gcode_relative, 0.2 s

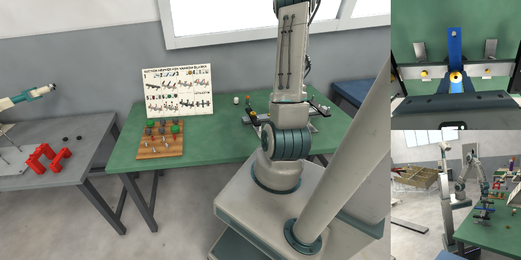R 174 -398 920, 0 0 -100, -64 -76 0, 27. Base. Camera -33 451 1451, 56 -54 -63, -74 -66 -9

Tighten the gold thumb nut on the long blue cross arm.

G91 G1 X-0.1 Y0.0 Z0.0 A-0.1 B-0.5 C-22.2 S0.0
